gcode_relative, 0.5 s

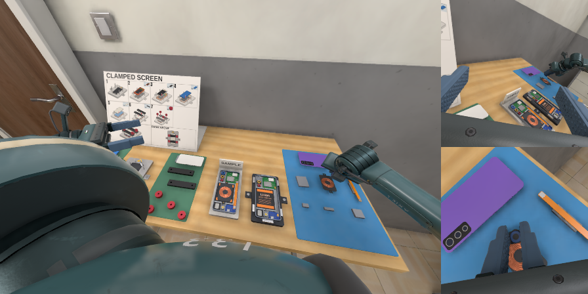R 631 -119 53, 58 -9 -81, -16 -99 -1, 15. L 258 431 250, 87 -49 -7, -48 -86 17, 110. Base. Camera 98 45 513, 61 40 -68, 55 -84 0

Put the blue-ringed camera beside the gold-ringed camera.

T1 G91 G1 X-62.7 Y94.6 Z1.5 A0.0 B-0.2 C13.1 S12.3
